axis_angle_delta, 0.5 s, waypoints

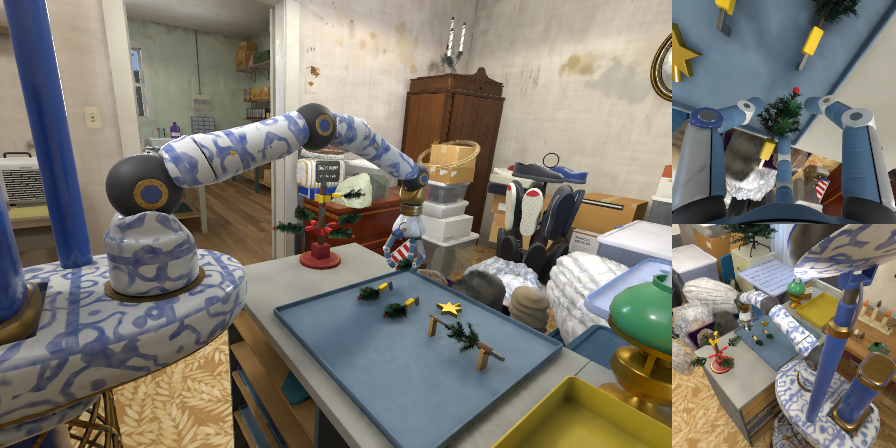R 685 -33 78, 1 -1 -100, 9 100 -1, 56, tips 0 -35 146, 30 17 147, -32 19 146. Base. Camera 1 -619 456, 56 77 -29, 81 -58 5

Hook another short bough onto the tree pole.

position: -9.0 11.9 13.6; rotation: 0.14 0.21 -0.97 24.1; gripper: 4.1; thumb: 0.0 0.7 -0.2; index: -0.6 -0.3 -0.2; middle: 0.8 -0.6 -0.2
base: 0.0 0.0 0.0
